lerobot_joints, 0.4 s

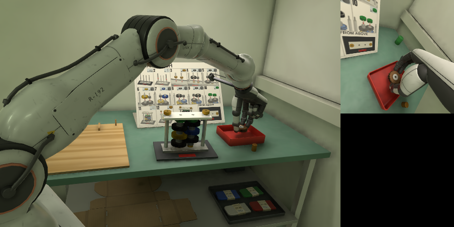R joints 0 54 55 -9 39 -11, 906 26 59, 1 0 -100, 100 2 1, 50, tips 21 31 176, 34 103 178, 9 102 178, -14 61 79, -31 59 72. Torso joints 470. Base. Camera 8 -399 459, 69 63 -36, 69 -72 5
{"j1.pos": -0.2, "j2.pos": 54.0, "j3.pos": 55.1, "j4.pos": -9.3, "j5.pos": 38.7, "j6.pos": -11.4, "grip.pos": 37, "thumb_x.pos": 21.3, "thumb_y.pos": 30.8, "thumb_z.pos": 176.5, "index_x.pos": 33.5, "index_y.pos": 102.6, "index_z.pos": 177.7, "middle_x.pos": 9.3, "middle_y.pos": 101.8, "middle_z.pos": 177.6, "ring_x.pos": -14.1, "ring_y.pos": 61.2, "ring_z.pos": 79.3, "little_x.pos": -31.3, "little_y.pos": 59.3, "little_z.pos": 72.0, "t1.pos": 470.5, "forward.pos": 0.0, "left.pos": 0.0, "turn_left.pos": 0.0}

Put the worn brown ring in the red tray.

{"j1.pos": -0.2, "j2.pos": 55.6, "j3.pos": 56.0, "j4.pos": -8.4, "j5.pos": 35.6, "j6.pos": -10.5, "grip.pos": 26, "thumb_x.pos": 21.5, "thumb_y.pos": 43.9, "thumb_z.pos": 174.3, "index_x.pos": 32.9, "index_y.pos": 97.3, "index_z.pos": 176.9, "middle_x.pos": 9.1, "middle_y.pos": 94.4, "middle_z.pos": 175.7, "ring_x.pos": -14.3, "ring_y.pos": 61.5, "ring_z.pos": 79.1, "little_x.pos": -30.7, "little_y.pos": 59.3, "little_z.pos": 72.0, "t1.pos": 470.5, "forward.pos": 0.0, "left.pos": 0.0, "turn_left.pos": 0.0}
